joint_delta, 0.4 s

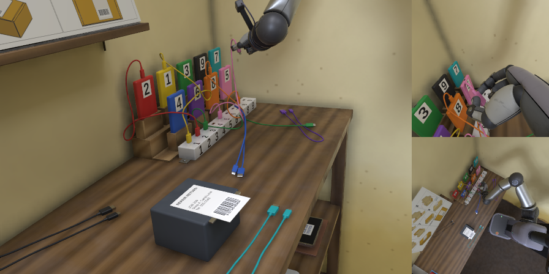R joints 130 35 21 117 52 91 39, 517 -321 247, 82 -36 -44, -41 -91 0, 1, tips 15 29 90, 15 48 91, 6 38 53, -9 36 47. Torso joints 827. Base. Camera 332 706 419, 25 -89 -38, -97 -24 -8

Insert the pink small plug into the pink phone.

R443593346420205459671499t501513493i503488492m500500500r500500500 T499 B500500500
